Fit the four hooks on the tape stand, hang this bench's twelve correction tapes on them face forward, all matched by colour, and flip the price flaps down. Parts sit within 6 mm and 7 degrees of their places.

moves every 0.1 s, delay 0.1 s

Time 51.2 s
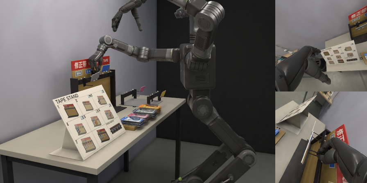C511 R434561724497600506442503419000t515542624i523549625m505548625r490543556l478542551e512536776 L489494593500600501600500495096t515512623i521394624m504394625r487393622l472396602e575482561

R497512501
R500513501
R501512501
R502512501t501508497i499496498m501496498
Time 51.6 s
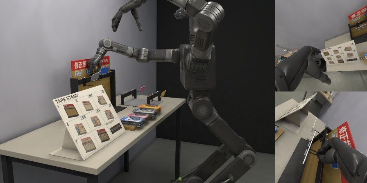C511 R433566724496600506442503419000t515542624i523549625m505548625r490543556l478542551e512539777 L489494593500600501600500495096t515512623i521394624m504394625r487393622l472396602e575483561

R501511501
R502506503
R503501504t500504499i499500500m500501499r499499502l500499501
Rt499500500i500502500m500502500r500496504l501498503
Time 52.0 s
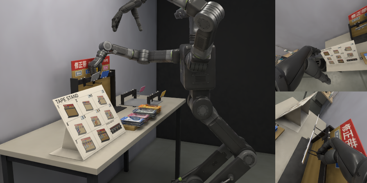C511 R434570724496600506442503419000t515542624i524550625m507549625r490543556l478542551e513540778 L489494593500600500600500495096t515512623i521394624m504394625r487393622l472396602e575483561

R502498502t500495500i501505500m500505500r500499505l501498506
Rt500489500i501511501m500510500r500497505l500500504
Rt500489500i501508500m500511500r500500506l500499503
Rt500493500i499508500l500500502
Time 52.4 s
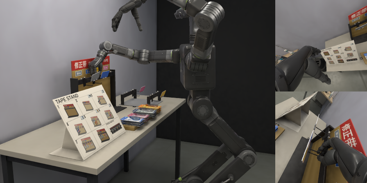C511 R434569725496600506442503419010t515534624i525559626m507559625r490540562l478540556e513540778 L489494593500600501600500495096t515512623i521394624m504394625r487393622l472396602e575483561

Rt500497501
Rr500500502l501500502
R501497500
R501485500
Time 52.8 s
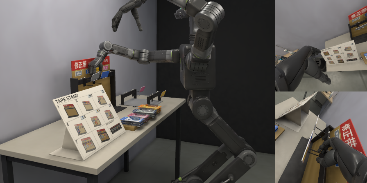C511 R434569725496600506442503419017t515530625i524562625m507562625r490540566l479539559e513540778 L489494593500600501600500495096t515512623i521394624m504394625r487393622l472396602e575483561

R502472501l500500501
R508461508500498501500
R517459517501496502500
R528468530501493504500
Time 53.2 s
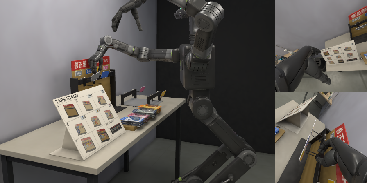C511 R437556727495600506444502417017t515531625i524562625m507562625r490540566l479539559e514535779 L489494593500600501600500495096t515512623i521394624m504394625r487393622l472396602e575483561

R536483538501491504500e529498539
R541493543501491504500
R543496542501492504500
R545499539501493503500
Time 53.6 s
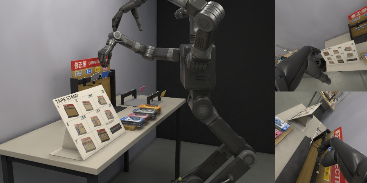C511 R452551743487599507454500411017t515531625i524562625m507562625r490540566l479539560e527535796 L490494594500600500600500495096t515512623i521394624m504394625r487393622l472396602e575483561

R547502537501495502500
R547506533501497501500
R549509531500498500500
R550511529
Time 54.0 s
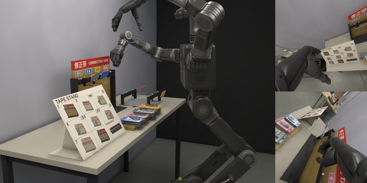C511 R471553757484598507458500409017t515531625i524562625m507562625r490540566l479539560e547538809 L490494594500600501600500495096t515512623i521394624m504394625r487393622l472396602e575483561

R550512529
R550512528
R550512528
R550512527
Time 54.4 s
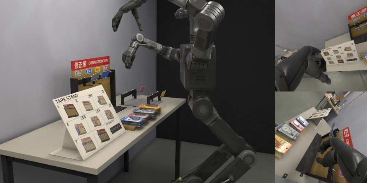C511 R491558768484598507459500409017t515531625i524562625m507562625r490540566l479539560e572536817 L490493594500600501600500495096t515512623i521394624m504394625r487393622l472396602e575483561

R549512527
R549512527e567481497
R548512527e565482491
R547513527500500500500
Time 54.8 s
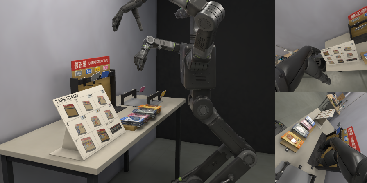C511 R512563779484598507459500409017t515531625i524562625m507562625r490540566l479539560e600528816 L490493594500600500600500495096t515512623i521394624m504394625r487393622l472396602e575483561

R546517527i500501500m500501500
R541525525500502499500
R536534523500503499500
R525544518500505499500
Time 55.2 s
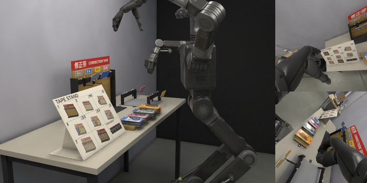C511 R530573790484598508457500410018t515531625i524563625m507563625r490540566l479539560e620523808 L490493594500600500600500495096t515512623i521394624m504394625r487393622l472396602e575483561

R515550514500506500500
R508555510500507499500
R504554508501507499500
R502541505501505500500
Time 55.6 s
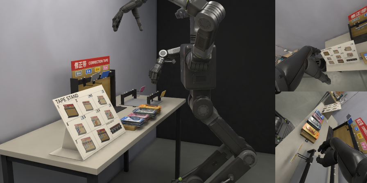C511 R534595795486599509448500414018t515531625i524563625m507563625r490540566l479539560e623523807 L490493594500600500600500495096t515512623i521394624m504394625r487393622l472396602e575482561

R501527504500504500500
R500515502
R500508500
hold
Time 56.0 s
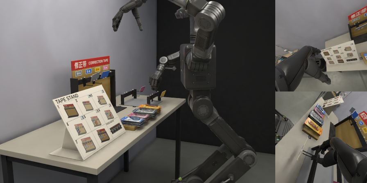C511 R535603796486599509446500416018t515531625i524563625m507563625r490540566l479539560e622524808 L490493594500600500600500495096t515512623i521394624m504394625r487393622l472396602e575482561

R499500500
hold
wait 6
R497500499
hold
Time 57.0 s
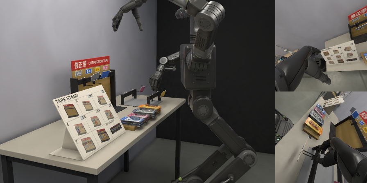C511 R535603796486599509446500416018t515531625i524563625m507563625r490540566l479539560e621524808 L490493594500600500600500495096t515512623i521394624m504394625r487393622l472396602e575482561

hold
hold
R498507499
R497516498501500501500
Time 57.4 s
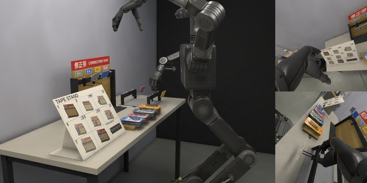C511 R534603796486599509445500416018t515531625i524563625m507563625r490540566l479539560e621524808 L490493594500600500600500495096t515512623i521394624m504394625r487393622l472396602e575482561

R497525498
R497528499
R497525499
R498518499
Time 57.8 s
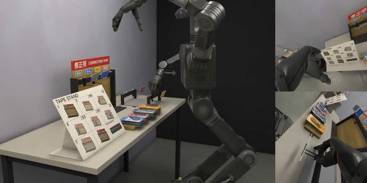C511 R533614795485598510446500416018t515531625i524563625m507563625r490540566l479539560e616527811 L490493594500600500600500495096t515512623i521394624m504394625r487393622l472396602e575483561

R499509499
R500503500
hold
Rt500504499i500498500m500498500
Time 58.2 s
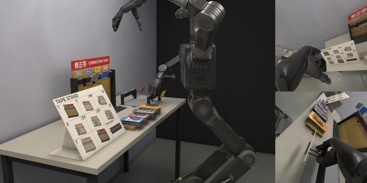C511 R534617795485598510446500416018t515531625i524563625m507563625r490540566l479539560e615527811 L490493594500600500600500495096t515512623i521394624m504394625r487393622l472396602e575483561

Rt500506499i500496500m500495500
Rt500506500i500496500
Ri500495500m500495500
Rt500503500i500495500m500495500
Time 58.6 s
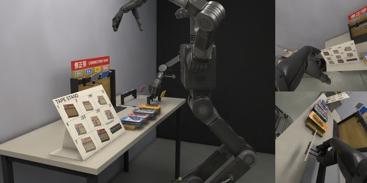C511 R533617795485598510445500416008t515536624i524560625m507559625r490540566l479539560e615527811 L490493594500600500600500495096t515512623i521394624m504394625r487393622l472396602e575483561

Rt500504500i500495500m500495500
Rt500505500i500495500m500495500
Ri500495500m500495500
R499498499t500501500i500499500m499499500
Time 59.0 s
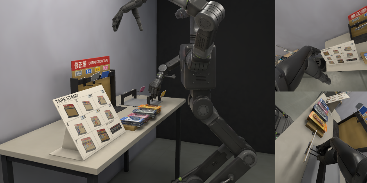C511 R534617795485598510445500416000t515540625i524554626m507553625r490540566l479539560e615527811 L490493594500600500600500495096t515512623i521394624m504394625r487393622l472396602e575483561

R499489499t500506498i499497499m499497499r500500499l500500499
R498478499t501511496i499495498m499495497r500500497l500500497
R497467499t501515494i498493497m499492496l501500497
R495460499r500500497
